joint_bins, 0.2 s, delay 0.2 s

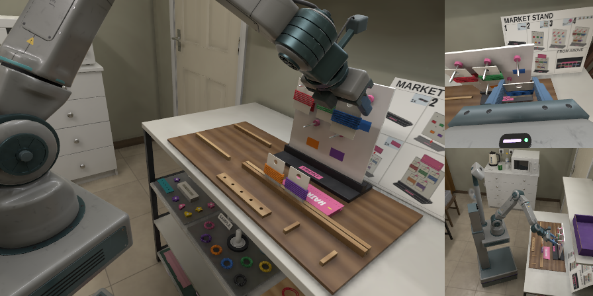R joints 4 33 -64 108 -79 -49 80, 513 -436 249, 76 -33 -57, -40 -92 0, 58. Torso joints 457. Base. Camera -79 -477 409, 76 45 -47, 53 -85 5

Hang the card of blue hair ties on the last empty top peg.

132 134 132 118 128 129 135 127 128 128 128 128
